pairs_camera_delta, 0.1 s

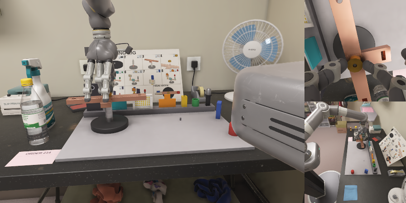R -164 -43 733, 3 96 28, -15 28 -95, 28, tips 0 -27 176, 30 94 176, 0 24 178, -30 95 176. Camera 330, -2 -95 -30

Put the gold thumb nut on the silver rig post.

position x=+0 y=+1 z=+1 rotation rx=+0.1 ry=+3.0 rz=+1.0 grip=+6 thumb thumb_x=+0 thumb_y=-4 thumb_z=+0 index index_x=+0 index_y=+0 index_z=+0 middle middle_x=+0 middle_y=+4 middle_z=+0 ring ring_x=+0 ring_y=+0 ring_z=+0
